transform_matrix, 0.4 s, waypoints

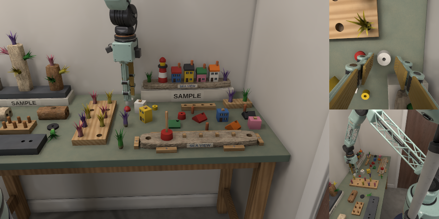R 780 278 54, 0 0 -100, 84 54 0, 54. Base. Camera 55 -567 544, 67 58 -46, 66 -76 -1
matrix: -0.540 0.842 -0.001 0.780 0.842 0.540 0.001 0.278 0.001 0.000 -1.000 0.054; gripper: 0.054
base: 0.000 0.000 0.000

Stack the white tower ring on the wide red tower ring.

matrix: -0.540 0.842 0.001 0.781 0.842 0.540 0.002 0.278 0.001 0.002 -1.000 0.029
